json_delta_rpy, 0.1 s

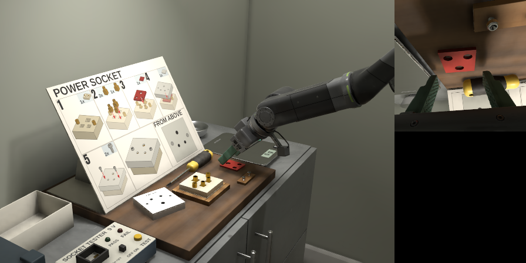R 733 123 56, 61 16 -77, -26 97 0, 63. Camera -58 892 550, 72 -59 -36, -63 -78 1

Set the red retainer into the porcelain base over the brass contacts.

{"arm": {"position": {"x": 2.8, "y": 1.6, "z": -3.2}}}
